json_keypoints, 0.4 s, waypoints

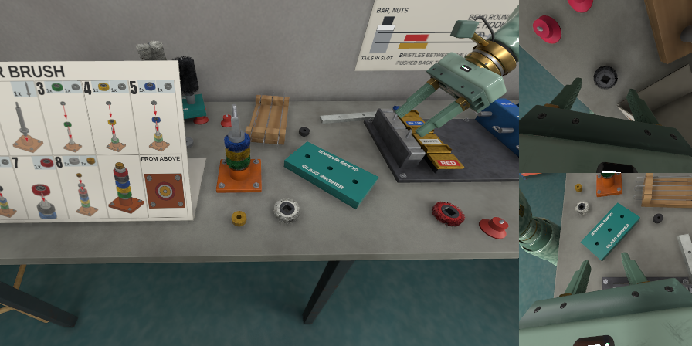R 621 -304 155, -11 63 -77, 98 19 1, 56. L 502 641 72, 1 0 -100, 65 -76 0, 82. Base. Head 0 46. Camera 220 0 417, 70 0 -72, 0 -100 0
{"right": {"points": [634.2, -379.0, 247.1, 583.8, -310.9, 154.0, 658.4, -296.7, 155.0]}, "left": {"points": [501.9, 641.0, 191.9, 535.9, 602.2, 72.2, 469.1, 679.5, 71.7]}, "base": [0.0, 0.0, 0.000], "head": [0.002, 0.800]}

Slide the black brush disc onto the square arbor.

{"right": {"points": [634.2, -379.1, 247.1, 583.8, -311.0, 154.0, 658.4, -296.8, 155.0]}, "left": {"points": [501.6, 640.0, 164.6, 534.1, 603.4, 45.0, 471.2, 676.2, 44.3]}, "head": [0.000, 0.799]}
